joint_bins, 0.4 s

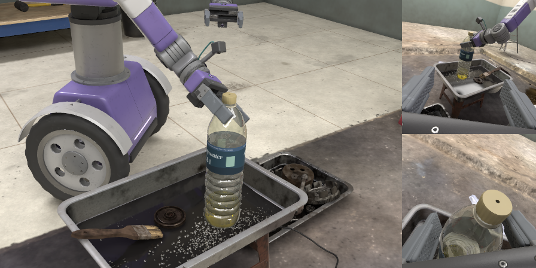R joints 60 79 25 93 -8 -62 108, 514 -459 485, 74 -51 -45, -30 -84 46, 83. L joints 54 84 24 93 38 52 21, 403 73 557, 20 -98 -7, -98 -20 4, 94. Torso joints 20. Camera 618 -1321 907, -18 86 -47, 98 21 1

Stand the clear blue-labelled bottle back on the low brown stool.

128 128 128 128 128 128 128 255 128 128 128 128 128 128 128 255 128
